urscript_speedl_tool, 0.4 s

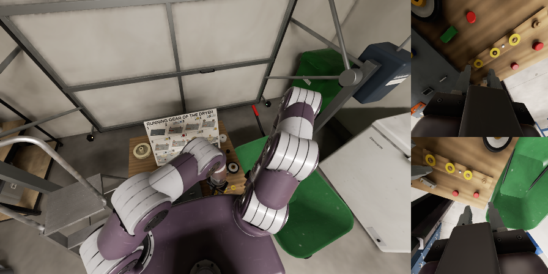R 224 786 251, -1 100 0, 70 0 72, 39. L 57 839 253, 0 100 1, 84 0 -54, 40. Base. Camera 915, 0 82 58, 100 0 0

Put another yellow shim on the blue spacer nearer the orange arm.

speedl(in_tool([-0.136, 0.033, -0.015, 0.00, 0.00, 0.70]), a=5) # right
rq_move(149) # right
speedl(in_tool([0.005, 0.008, 0.032, 0.01, -0.02, 0.00]), a=5) # left
rq_move(147) # left
set_base([0.000, 0.000, 0.000])
